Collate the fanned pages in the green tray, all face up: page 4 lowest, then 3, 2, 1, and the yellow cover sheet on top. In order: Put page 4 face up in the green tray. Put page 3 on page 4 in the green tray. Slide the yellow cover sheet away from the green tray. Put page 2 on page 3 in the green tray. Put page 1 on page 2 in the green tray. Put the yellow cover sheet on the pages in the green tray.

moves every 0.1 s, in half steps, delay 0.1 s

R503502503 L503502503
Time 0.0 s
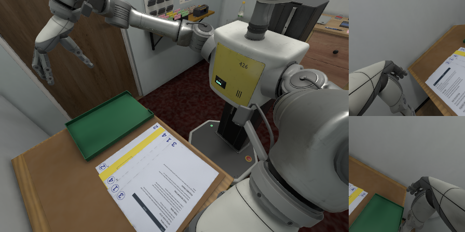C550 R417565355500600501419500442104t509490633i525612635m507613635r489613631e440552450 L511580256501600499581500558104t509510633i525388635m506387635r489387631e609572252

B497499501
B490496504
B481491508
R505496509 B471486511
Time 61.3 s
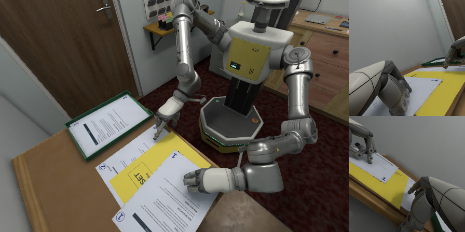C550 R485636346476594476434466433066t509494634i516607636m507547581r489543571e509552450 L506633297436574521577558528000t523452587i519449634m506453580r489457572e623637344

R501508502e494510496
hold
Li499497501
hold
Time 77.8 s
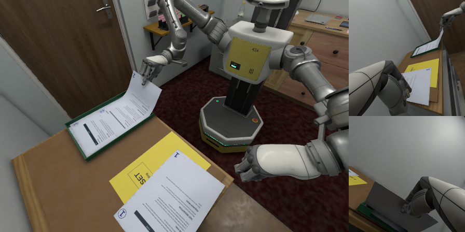C550 R459612394450573454446432451000t517543635i518557636m507549568r489547560e486547504 L541601289476597502597524492000t523452587i519449634m506453580r489457572e632599338

R451540455512500487500t502516495
R451530457510500488500t502516495e502510450
R455524460509500490500t502516495
R461520466508500493500t502516495
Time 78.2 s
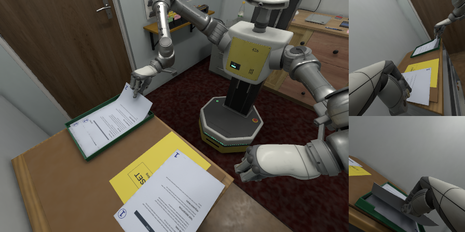C550 R450620386456581460440441446000t517543635i518558636m507549568r489547560e486549496 L541601289476597502597524492000t523452587i519449634m506453580r489457572e632600338

R472514477506500493500t502515495
R482506487t502515494
R494502496t502515494
Rt502515495
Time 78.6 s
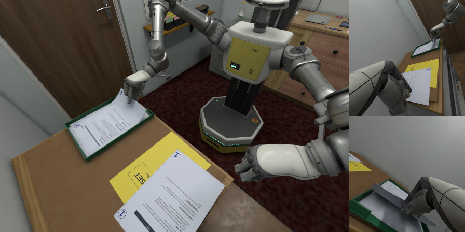C550 R444622381459584463438445444000t517543635i518557636m507549568r489547560e486551490 L541601289476597502597524492000t523452587i519449634m506453580r489457572e632600338

R501502502t502516495
Rt502516495
Rt502516495
R501500502t502516495
Rt502516495
R499500503506500493500t500508498i501492498m500500501r500499501
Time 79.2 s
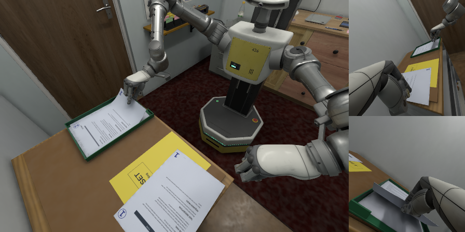C550 R444622381459584463438445444000t517544635i518558636m507549568r489547560e486551490 L541601289476597502597524492000t523452587i519449634m506453580r489457572e632600338

R498498501514500486500t496481502i498519503m500499506r500498505e503496497
R503494503516500481500t492454500i498546500r500497508
R507494508514500482500t492448497i499552497m500498509r500499506e499500503
R519492516511500485500m500500507r500499506e491506516
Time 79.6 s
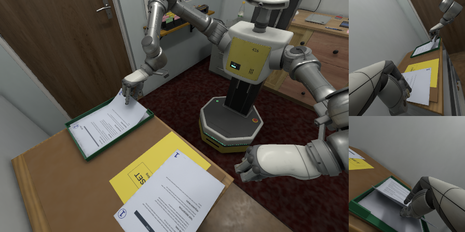C550 R444622381467590471434456440021t514525638i516577639m507548573r489544565e486550490 L541601289476597502597524492000t523452587i519449634m506453580r489457572e632599338

R530492527509500490500m500500506e493502526
R531492518504498494500
R528496496r500500501
R536502471
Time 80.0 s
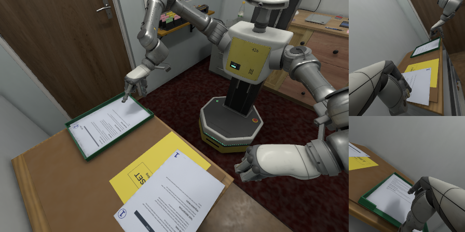C550 R450620385474594476431465437071t509490633i516607636m507547580r489543571e486550494 L541601290476597502597524492000t523452587i519449634m506453580r489457572e632600338

R550506451502500499500
R564506437
R571504428500498500500e531496420
R574502425e537498417
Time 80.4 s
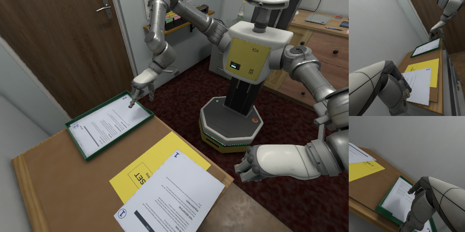C550 R460621375475594477431466436071t509490633i516608636m507547580r489543571e489549484 L541601289476597502597524492000t523452587i519449634m506453580r489457572e632600338

R576502424e540504419
R577504426498498501500e540510420
R575504427e541512422
R575504427500498500500e545516423
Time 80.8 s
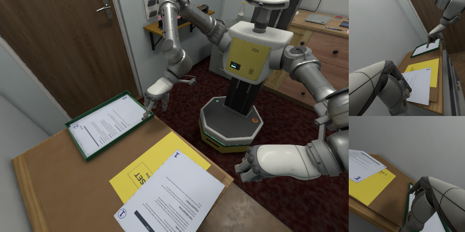C550 R477621358475594477431466436071t509490633i516608636m507547580r489543571e498549467 L542601289476597502597524492000t523452587i519449634m506453580r489457572e632600338

R575504427500498500500
R574504425498498501500
R572504425498498501500
R573504427498498501500
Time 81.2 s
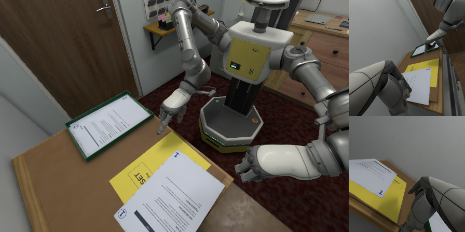C550 R495622338476594477432466435071t509490633i516608636m507547580r489543571e512554446 L542601289476597502597524492000t523452587i519449634m506453580r489457572e632600338

R573504427498498501500
R569510429
R560518434498498501500
R549530443
